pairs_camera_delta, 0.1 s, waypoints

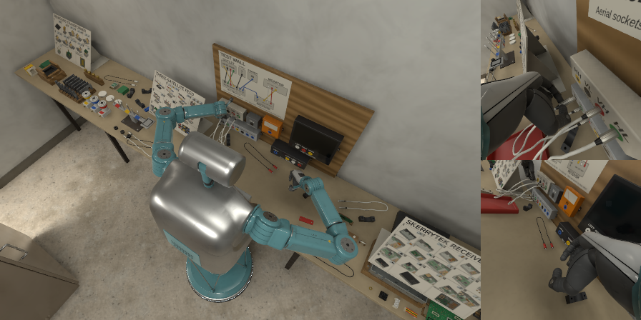R 252 122 1392, -27 51 82, 3 -84 54, 11, tips 18 29 107, 17 66 108, 7 43 74. L -105 -252 1646, 41 31 86, 81 31 -50, 0, tips 18 -35 106, 20 -56 108, 7 -45 62. Base. Camera 1418, 1 -54 -84

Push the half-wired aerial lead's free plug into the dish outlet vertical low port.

R: position x=+0 y=+0 z=+0 rotation rx=+0.0 ry=+0.1 rz=+0.3 thumb thumb_x=+0 thumb_y=+0 thumb_z=+0 index index_x=+0 index_y=+0 index_z=+0 middle middle_x=+0 middle_y=+1 middle_z=+0 | L: position x=+9 y=-12 z=+12 rotation rx=-6.0 ry=-2.0 rz=+3.6 grip=+1 thumb thumb_x=+1 thumb_y=-8 thumb_z=-4 index index_x=+1 index_y=+8 index_z=-5 middle middle_x=+0 middle_y=+0 middle_z=+0 | base forward=+0 left=+0 turn_left=+0.0
